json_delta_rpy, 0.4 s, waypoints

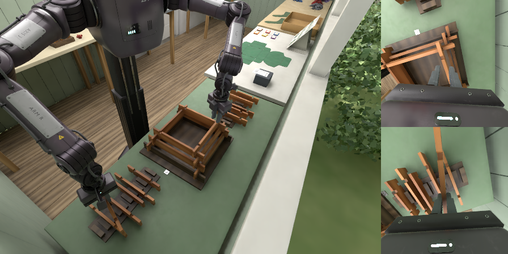R 457 -429 131, 0 0 -100, -7 -100 0, 9. L 483 141 212, 0 0 -100, 99 -14 0, 22. Base. Camera 854 -427 850, -47 50 -73, 69 72 5

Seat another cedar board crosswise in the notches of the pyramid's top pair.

{"right": {"position": {"x": -45.6, "y": 134.5, "z": 42.4}, "rotation": {"roll": 0.1, "pitch": 0.3, "yaw": -19.4}, "grip": 0.00}, "left": {"position": {"x": -35.7, "y": 133.6, "z": -19.1}, "rotation": {"roll": -0.1, "pitch": 0.0, "yaw": -22.7}}, "base": {"forward": 0.1, "left": 0.0, "turn_left": 0.0}}
